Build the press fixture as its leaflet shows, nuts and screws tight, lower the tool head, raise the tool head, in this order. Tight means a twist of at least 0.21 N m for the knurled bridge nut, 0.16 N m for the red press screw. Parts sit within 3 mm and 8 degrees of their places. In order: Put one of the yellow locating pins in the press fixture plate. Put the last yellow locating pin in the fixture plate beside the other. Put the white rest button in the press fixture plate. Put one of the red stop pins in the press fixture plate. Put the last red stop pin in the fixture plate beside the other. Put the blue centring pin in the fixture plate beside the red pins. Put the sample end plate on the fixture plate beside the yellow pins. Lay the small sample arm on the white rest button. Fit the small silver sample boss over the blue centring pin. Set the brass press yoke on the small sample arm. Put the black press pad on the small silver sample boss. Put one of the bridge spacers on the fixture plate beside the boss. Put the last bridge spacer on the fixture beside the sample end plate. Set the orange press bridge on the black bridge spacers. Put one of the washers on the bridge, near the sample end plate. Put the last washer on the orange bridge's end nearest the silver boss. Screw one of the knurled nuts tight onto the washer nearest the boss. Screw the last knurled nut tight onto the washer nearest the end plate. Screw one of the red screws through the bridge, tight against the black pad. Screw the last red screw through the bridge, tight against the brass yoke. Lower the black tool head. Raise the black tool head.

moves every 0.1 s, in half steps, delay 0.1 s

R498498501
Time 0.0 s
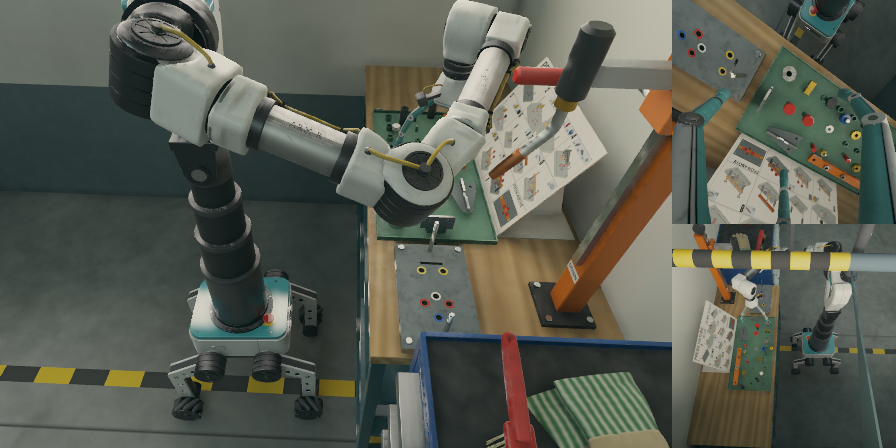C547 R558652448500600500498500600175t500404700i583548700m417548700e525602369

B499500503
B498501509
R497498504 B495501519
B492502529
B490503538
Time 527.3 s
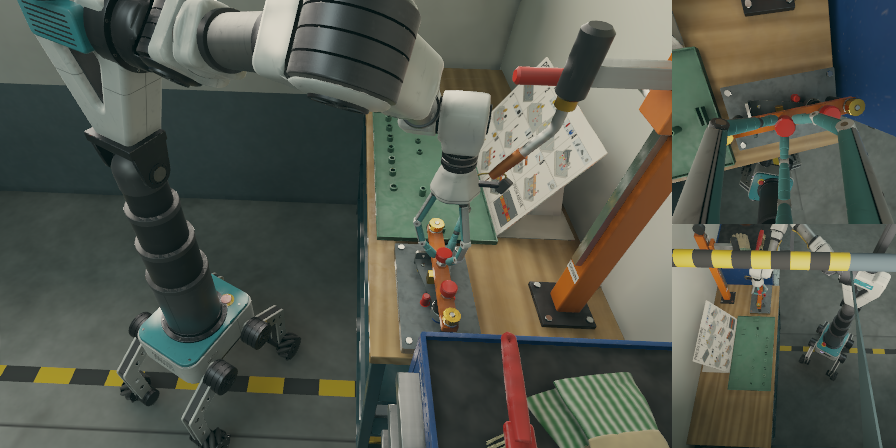C547 R556667392506599486429494430025t500484698i516510699m483511699e501541345

R500500500507614483500t500524492i462479480m537476480
R500500500508634480500
R500500500510644480500e498514492
R500500500510646480500
R502500499510646480500
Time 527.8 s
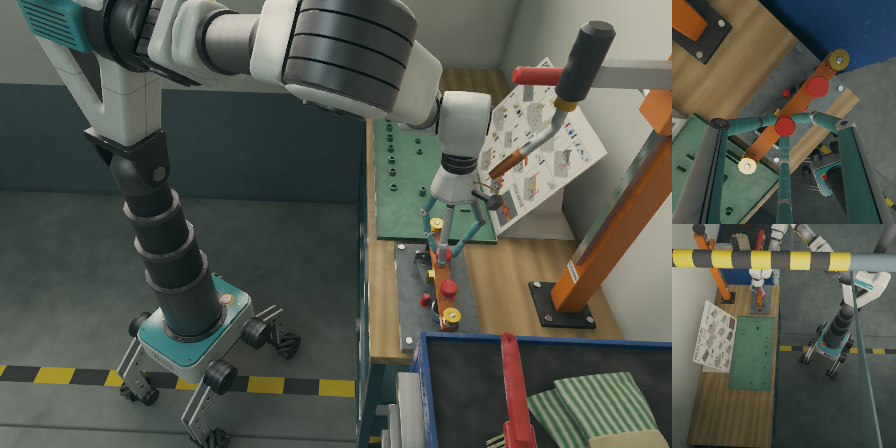C547 R555667391506599487400506505025t500482699i517509698m484511698e500543344

R502500499511648481500t500526490i461482481m535476481e496514491
R501500497511648481500
R499500498511648481500t500527490i461484482m534476481
R499498498510646480500e497516493
R499498498508648480500
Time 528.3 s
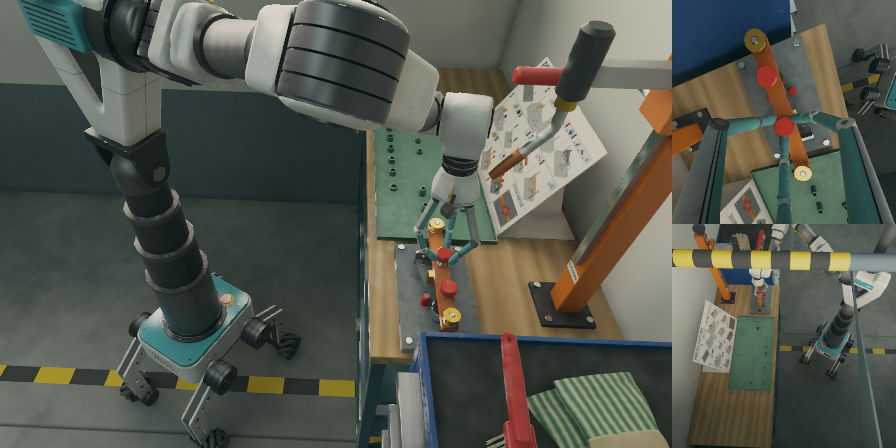C547 R555668391505599489455512589024t500482699i516508697m484510698e499545342

R500498500509648482500i463484484
R500498500511648481500e497516493
R500498500509648482500
R500498500509648482500
R500500500509648482500i465483485m537477480e497514493
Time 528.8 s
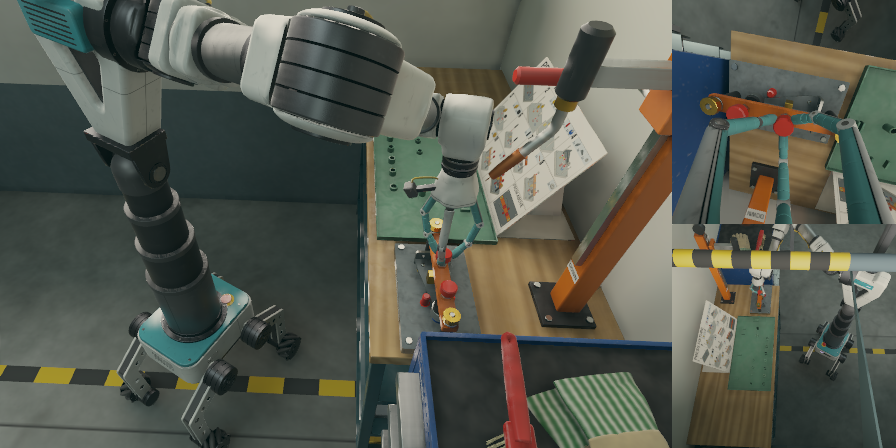C547 R555668391505599490555505583024t500482699i515510697m482509699e498547340

R500500500510648484500
R500500500510648484500i467481485
R500500500508648485500e496514491
R500500500508648485500i468480485m539478479
R500500500509648487500
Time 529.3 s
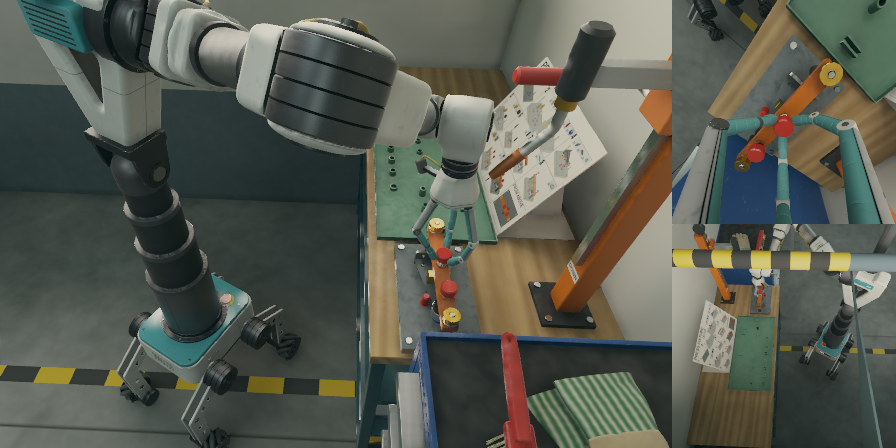C547 R555668392505600492600494494024t500483698i514511697m481509699e496549338

R500500500509648487500e497516493
R500500500509648487500
R500500500509648487500i467478484m539478479
R500500500510648489500e497516493
R500500500508640489500
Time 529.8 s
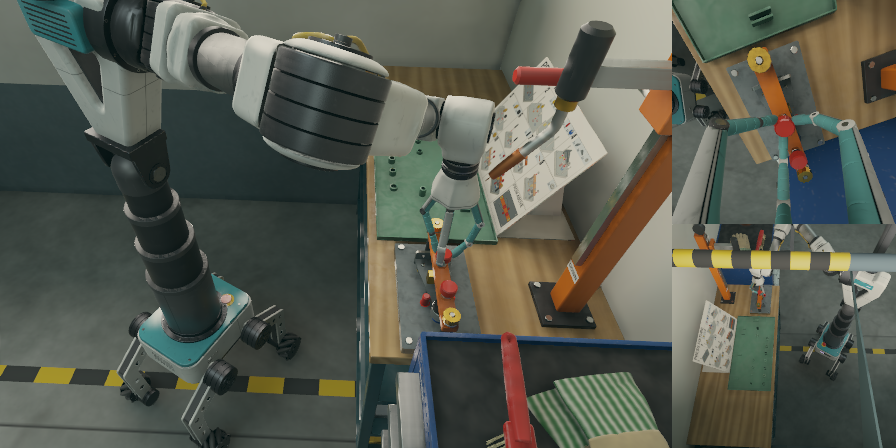C547 R555668392506600494545492411025t500483698i515511698m482510699e495551337

R500500500506602493500
hold
hold
hold
hold
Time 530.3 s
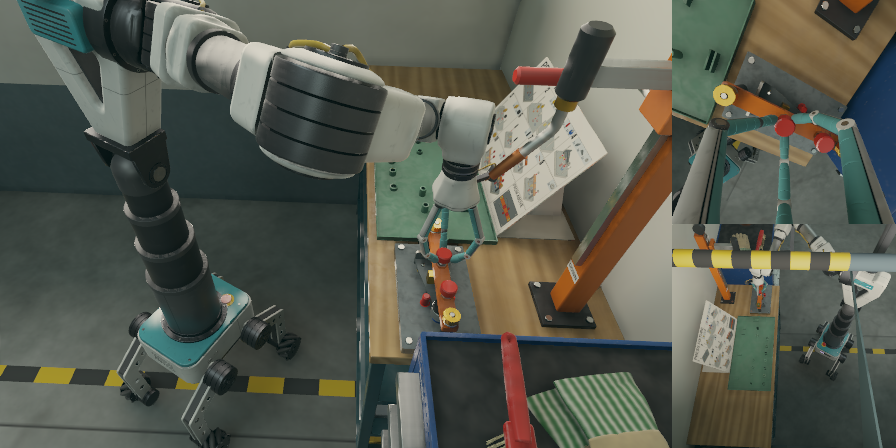C547 R555668392506600494492494401025t500483698i517510698m483511699e495552336

hold
R499500503500498500500t500513496i481489493m520487492
R499500503498492501500t500499500i500500501m500500501
R499500503498470501500i501500500m499500500
R498500501495444504500t500498500i501500500m499500500e506502504
R498500501494410505500t500498500i502500499m499501499
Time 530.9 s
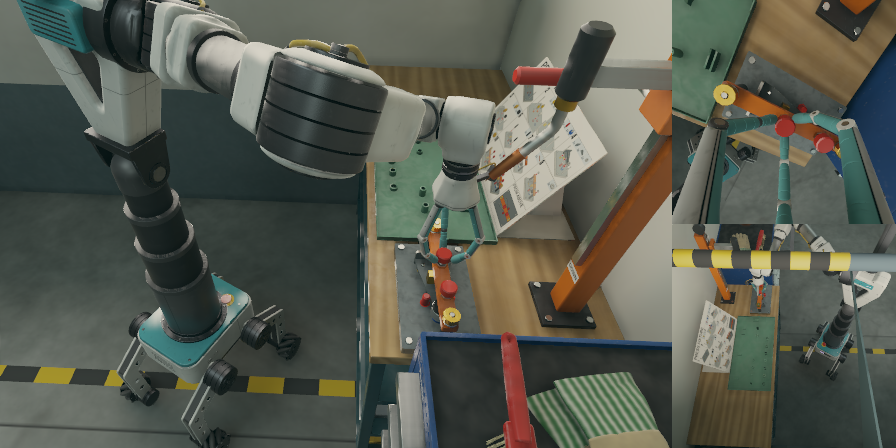C547 R555668392506600494500494400029t500482698i518512699m481512700e495552336

R498498501493382508500t500497500i502501499
R498496501493364508500t500494500i504502500m497503499e505492506
R498496501491356509500t500494501m497502500
R498496501491352509500e504494505
R498498501491352509500m499500501
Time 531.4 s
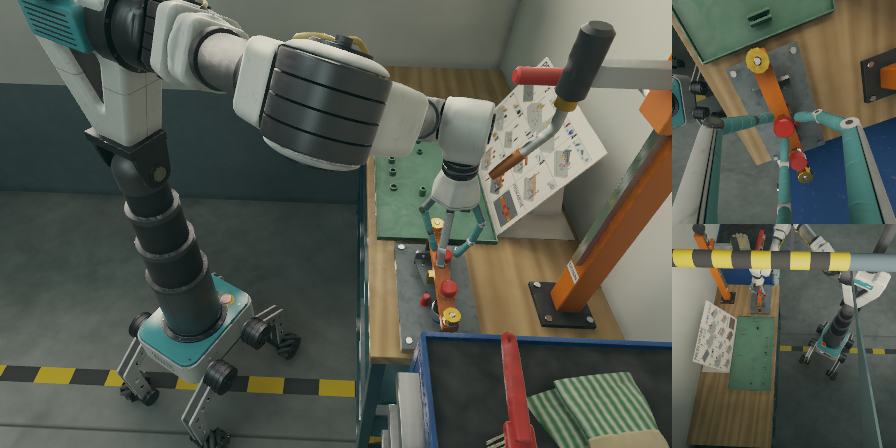C547 R556668392506600493576491436039t500474699i522513699m477514699e496550337

R498498501492352511500t500499500
R497498499492352511500i501501501e508496507
R497496499492352511500
R498496501491350509500
R498496501491350509500e505492506
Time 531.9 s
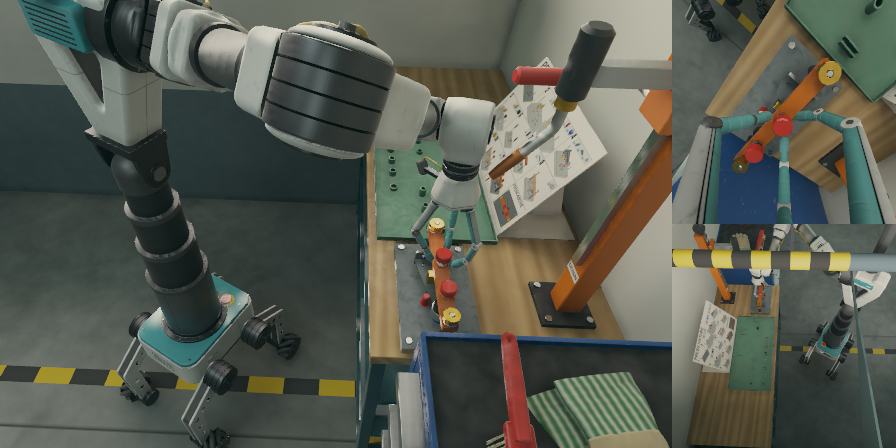C547 R556668392506600494593497536042t500473699i523514700m476514700e496548338

R498498501491350509500
R498498501491352509500e508500507
R497498499491352509500
R498498501491352509500
R498496501491352509500e509496509
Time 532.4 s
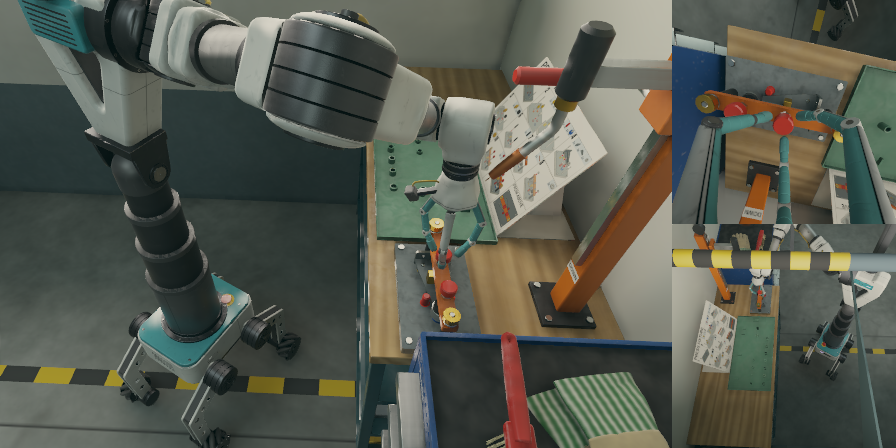C547 R556668391506600494514505599042t500473699i523514700m476514700e496546340

R498496501491352509500
R498496501491350509500
R497498499489350510500e508496507
R497498499489352510500
R498498501491352509500
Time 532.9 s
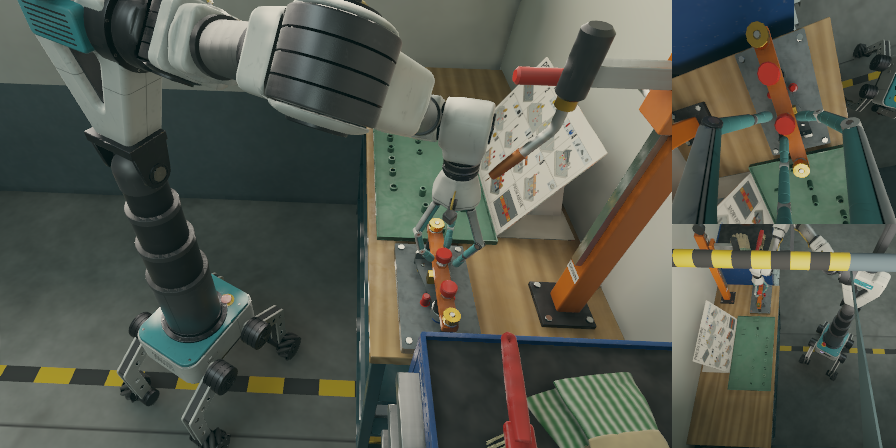C547 R556668391506600494420509560042t500473699i523514700m476514700e497544341

R498498501492352511500e507498506
R498496501492352511500
R498498501491352509500
R498498501491350509500e505496506
R496498502491358509500
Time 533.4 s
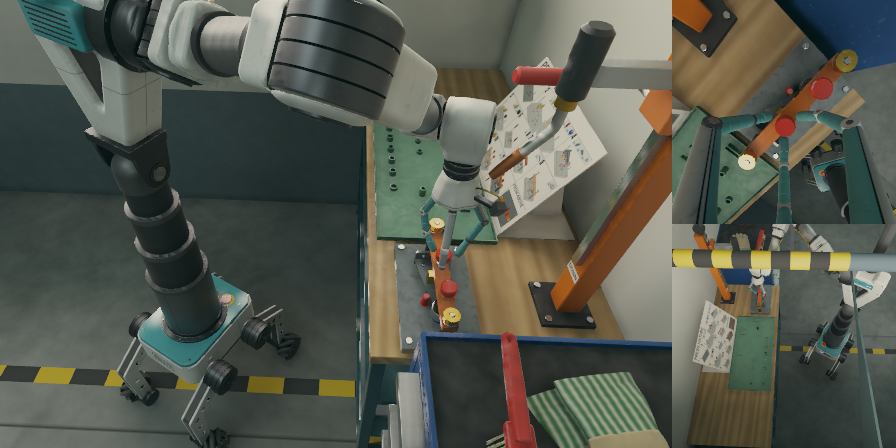C547 R556668391506600494408503460042t500473699i523514700m476514700e498542342

R496496500494398507500
R497496499497444504500
R498496501
hold
hold
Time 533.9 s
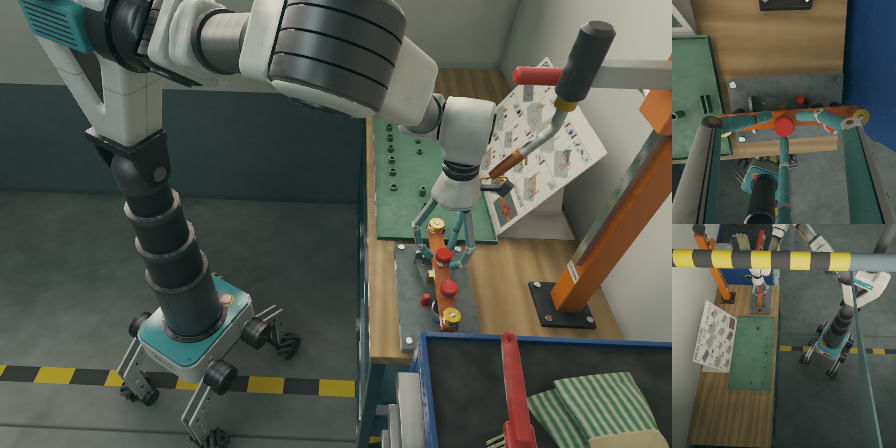C547 R556668391506600494444498417042t500473699i523514700m476514700e498541342

R498498501
Rt500504500i495497500m505497500
R498498501500502500500
Rt500504500i495497500
R498498501500504500500t500504500i495497500m505497500
R498498501500508500500t500504500i495497500m501499500
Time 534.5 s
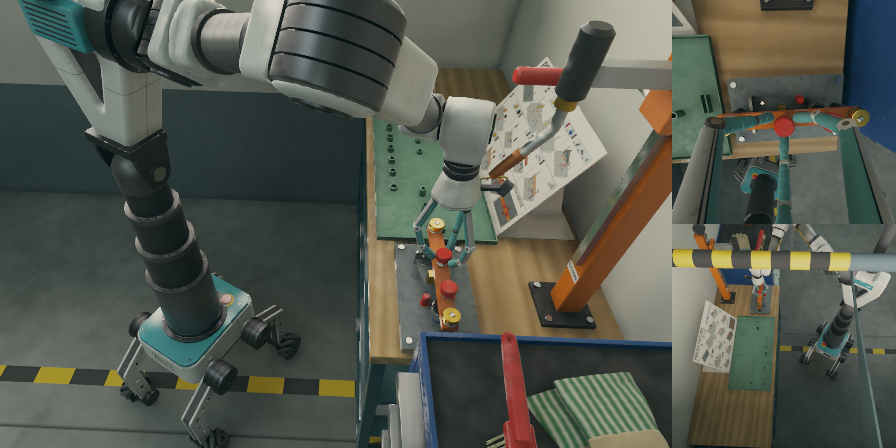C547 R556668391506600494443498418032t500477699i518511700m480512700e498541343

R498498501501514497500t500504500i499499499
R498498501503540496500t500504500i500500499m500500499
R496498502504584494500t500505499i491495497m510494497e502512495
R498498501507622492500t500515495i476486491m524485491
R498498501509644491500t500526489i463480483m536478483
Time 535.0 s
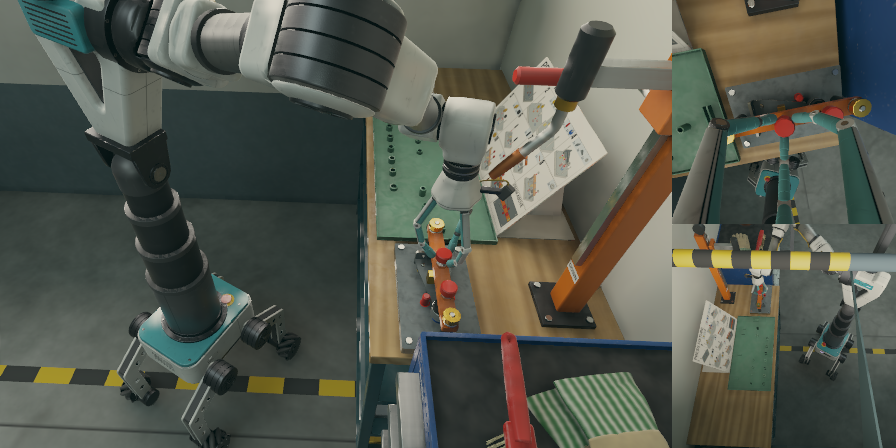C547 R556668391506600494421501438027t500481700i517509699m482512700e498542342

R498498501508652489500t500528488i460479480m538477481e502516495
R498498501508654489500
R498498501508654489500
R498496501510654489500i460481481m536476482e500514496
R499496503510656489500
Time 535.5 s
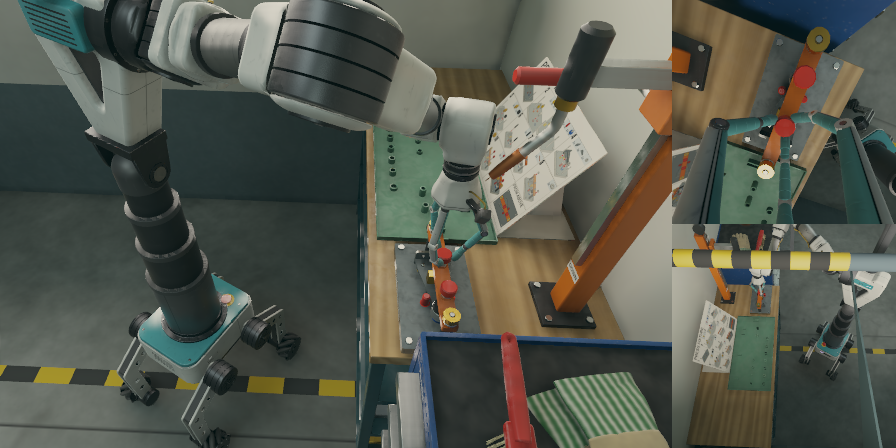C547 R556668391506600493409508540025t500483698i517508699m483512699e497543341

R499496503510656489500
R499496503508656489500e503518496
R500496504508654489500
R502496504507654488500i460483482
R502496504507656488500e499514494
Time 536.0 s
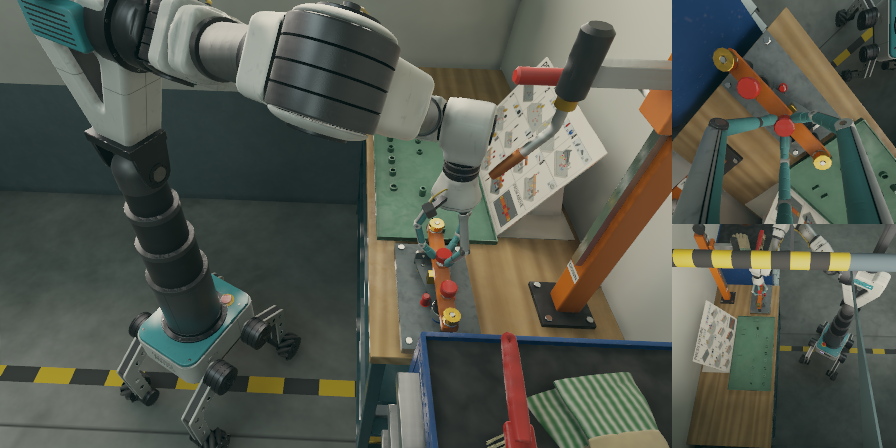C547 R555668391505600494495507600025t500482699i517508698m483510699e497546340

R501496502507656488500
R503496501507656488500e499516494
R503496501507654488500
R503496501507654488500e499516494
R504496500507656486500
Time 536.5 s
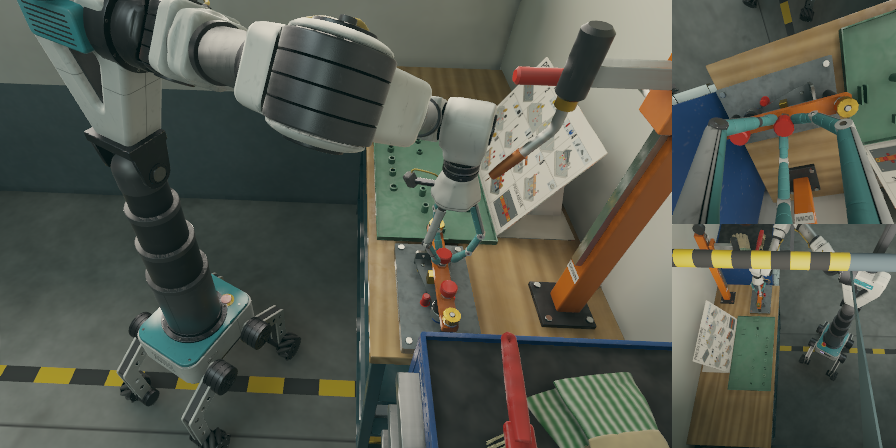C547 R555668391505600494587499549024t500482698i515509698m482509700e496548338

R504496498507656488500t500528489m539479480
R504496498507656488500e500516496
R503496496507656488500
R503496496506656488500i463481483m541480479
R500496496506656488500e500516496
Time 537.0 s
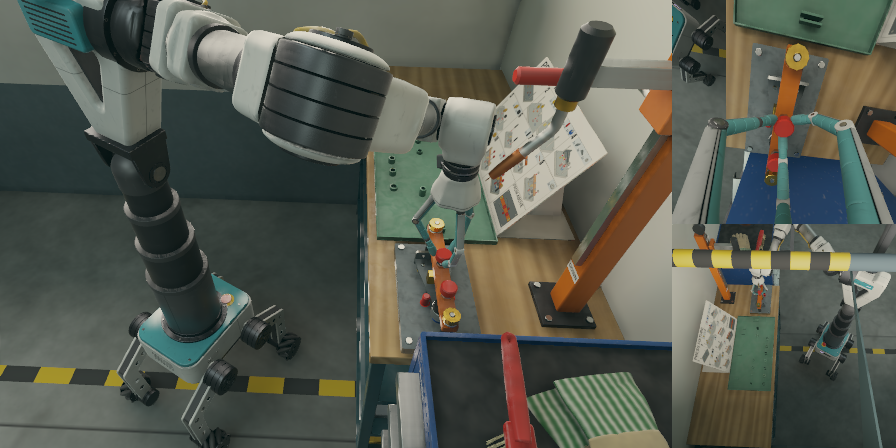C547 R555668392505600495583492444024t500483698i514510698m481509700e495550337

R500496496506654488500
R500496496507654488500
R498498496506628490500i463479482m541481480e497514495
R498498496504582494500
R498496496501540497500
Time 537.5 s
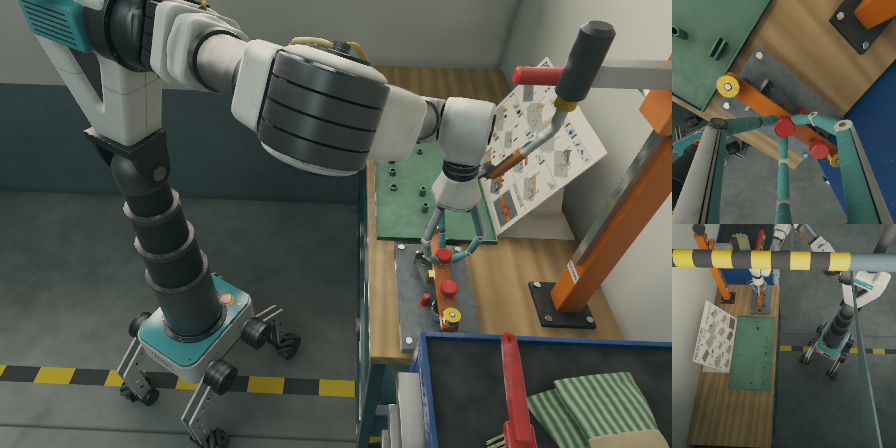C547 R556668392506600494494494400024t500483698i515510699m482510700e495553336

hold
hold
hold
R499498498500496500500t500520493i470485487m532484486
R499498498498488501500t500507498i490495497m511494497
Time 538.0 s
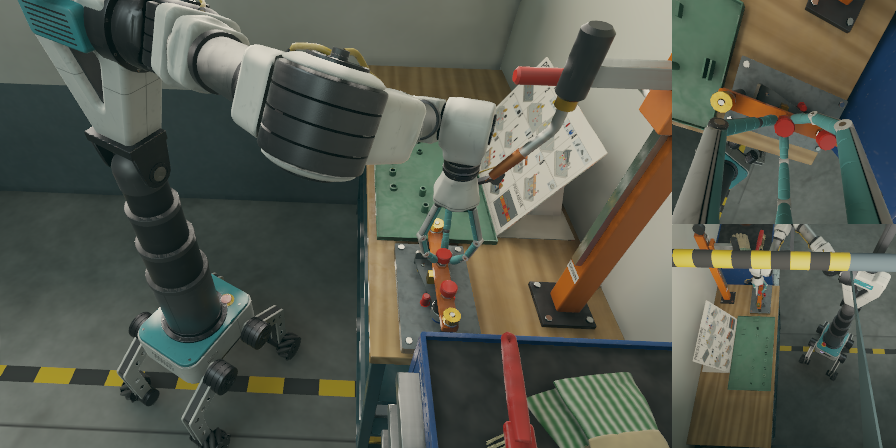C547 R556668392506600494483495402024t500483698i515509699m482510700e495553336

R497496499498468501500t500499500i501500500m499500500
R497498499496444502500t500499500i501500500m499501500
R497498499494408505500t500499500i502501500m500502500
R497498499493380508500t500499500i502501500m500502500e508496507
R497498499491360509500t500495500i506503500m496503500
